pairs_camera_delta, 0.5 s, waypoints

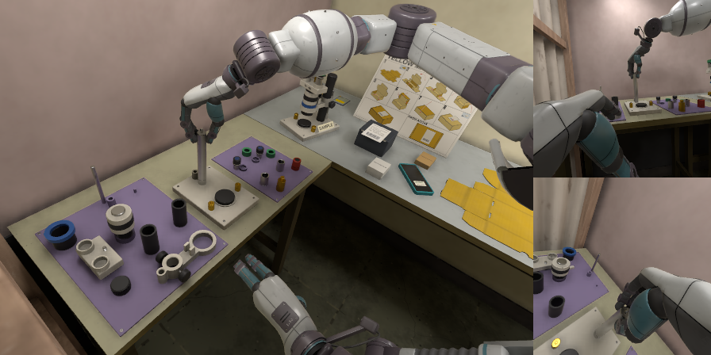R -168 -109 788, -14 75 64, -96 -25 9, 15, tips 20 40 153, 34 75 154, 9 75 154. L 9 236 659, -15 10 98, 71 70 4, 119, tips 21 14 152, 30 -130 154, 6 -130 154. Base. Camera 636, 13 -75 -65

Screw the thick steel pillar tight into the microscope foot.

R: position x=-2 y=-2 z=+1 rotation rx=-7.3 ry=+41.8 rz=+36.1 grip=-15 thumb thumb_x=+3 thumb_y=+14 thumb_z=-4 index index_x=-1 index_y=-6 index_z=-2 middle middle_x=+0 middle_y=-7 middle_z=-3 | L: position x=+0 y=+0 z=+0 thumb thumb_x=+0 thumb_y=+0 thumb_z=+0 index index_x=+0 index_y=+0 index_z=+0 middle middle_x=+0 middle_y=+0 middle_z=+0 | base forward=+0 left=+0 turn_left=+0.0
